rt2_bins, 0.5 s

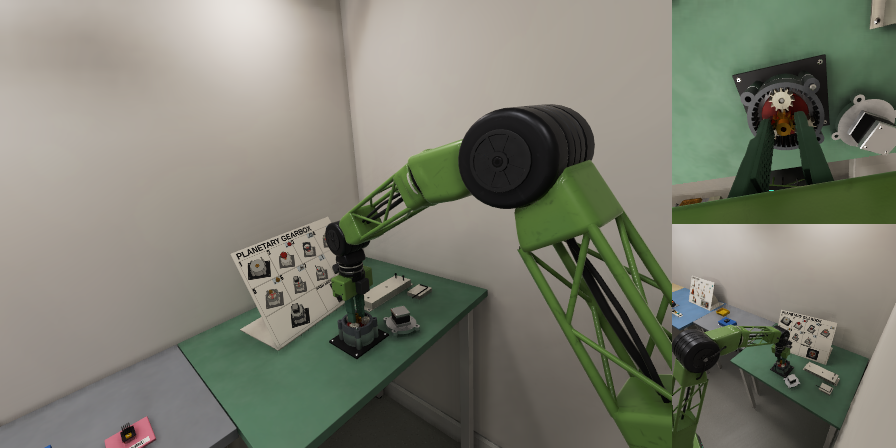R 815 135 64, 0 0 -100, 34 -94 0, 25. Camera 112 462 548, 89 -38 -26, -42 -90 -11

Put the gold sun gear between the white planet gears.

0 128 128 125 128 128 128 254
